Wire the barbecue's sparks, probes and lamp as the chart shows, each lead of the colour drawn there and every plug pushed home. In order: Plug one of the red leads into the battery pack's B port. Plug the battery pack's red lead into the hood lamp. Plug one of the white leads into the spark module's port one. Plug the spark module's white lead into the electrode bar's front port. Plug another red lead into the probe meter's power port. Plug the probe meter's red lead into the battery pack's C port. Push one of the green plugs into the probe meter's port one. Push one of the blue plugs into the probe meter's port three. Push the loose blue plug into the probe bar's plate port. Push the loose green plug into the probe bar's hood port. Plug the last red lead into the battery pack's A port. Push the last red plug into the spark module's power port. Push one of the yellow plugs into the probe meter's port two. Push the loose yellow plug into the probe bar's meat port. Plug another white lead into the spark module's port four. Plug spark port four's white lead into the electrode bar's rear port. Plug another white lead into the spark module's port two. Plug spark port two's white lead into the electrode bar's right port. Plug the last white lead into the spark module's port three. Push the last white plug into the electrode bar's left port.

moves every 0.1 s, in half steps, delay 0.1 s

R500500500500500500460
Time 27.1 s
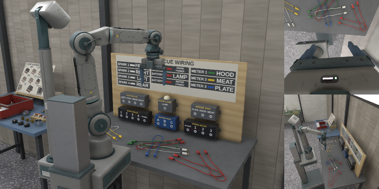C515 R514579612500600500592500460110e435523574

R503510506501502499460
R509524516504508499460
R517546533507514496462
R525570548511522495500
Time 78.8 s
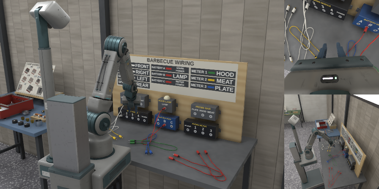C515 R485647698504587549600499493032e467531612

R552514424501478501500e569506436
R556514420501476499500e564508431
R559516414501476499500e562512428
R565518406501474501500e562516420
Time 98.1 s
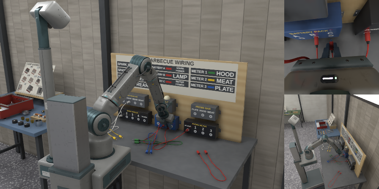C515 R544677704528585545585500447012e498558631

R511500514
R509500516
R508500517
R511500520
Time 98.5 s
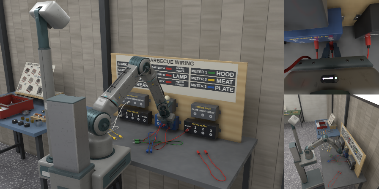C515 R546677706528585545585500447012e496560635

R513500523
hold
hold
R504500507
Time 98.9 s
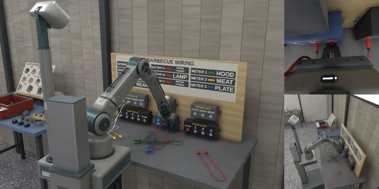C515 R546678708528585544585500447012e494561637

R501500501
hold
hold
R500500500
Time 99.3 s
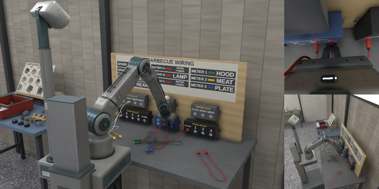C515 R546678708528585545585500447012e496561636

hold
hold
hold
R500500500500500500520
hold
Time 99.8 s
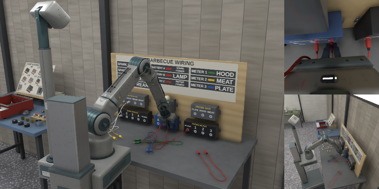C515 R546678708528585545585500447012e496561636

hold
R500500500
hold
R495486494
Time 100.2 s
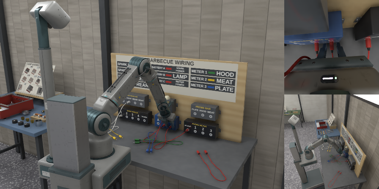C515 R546678708528585545585500447032e496560635

R488468484500498500500
R477456467501482501500
R465452451501462501500
R461460444500444500500
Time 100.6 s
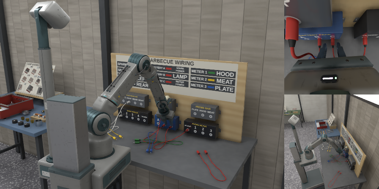C515 R543671703524584548589500455032e496555630

R455470446500434500500
R455478449500430500500
R455480446501428501500
R455482446501428501500e529502434
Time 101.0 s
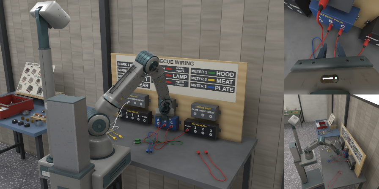C515 R534665691500585553600500500032e506551608

R454482448501428501500
R452486452500428500500
R450490456500428500500
R446494463500428500500
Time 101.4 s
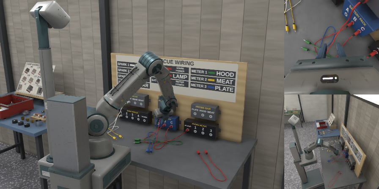C515 R524662681474585546587500550032e510551597

R442500470499428501500
R437508480499430501500
R434516488500430500500
R434524491500434500500
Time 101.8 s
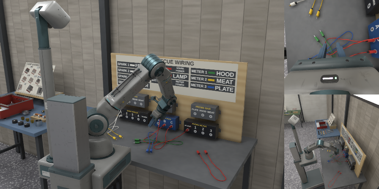C515 R511662675454585526550500586032e513554597

R437532494500442500500
R449536498500458500500
R463534499499476501500
R479528501499490501500
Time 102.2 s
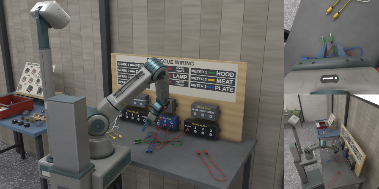C515 R499669674447585508515500599032e515559605

R490520501
R494514500
R497508500
hold
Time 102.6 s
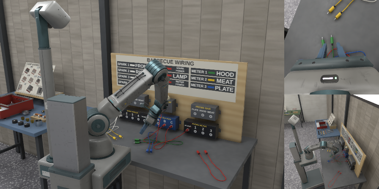C515 R497673674447584506512501599032e517562608

R500502500
hold
hold
hold
R490512501500500494500
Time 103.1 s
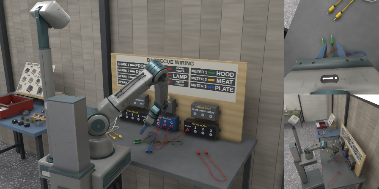C515 R497674674447585506513501599032e517563608

R480528502502498490500
R473542503500498489500
R473548503500500489500
R479542501
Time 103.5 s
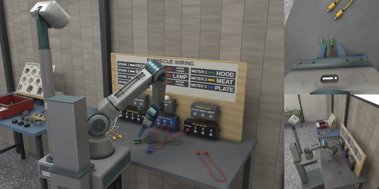C515 R493679674452587506512500599032e516563611

R487528501500500497500
R494516500
R497510500
hold
